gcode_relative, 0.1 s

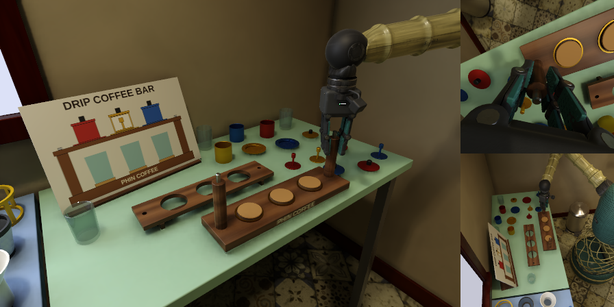R 589 -213 122, -1 0 -100, 64 77 -1, 24. Camera 210 367 433, 74 -50 -45, -58 -82 -3

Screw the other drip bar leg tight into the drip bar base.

G91 G1 X0.2 Y0.5 Z-0.2 A-0.1 B-0.2 C-10.8 S0.3
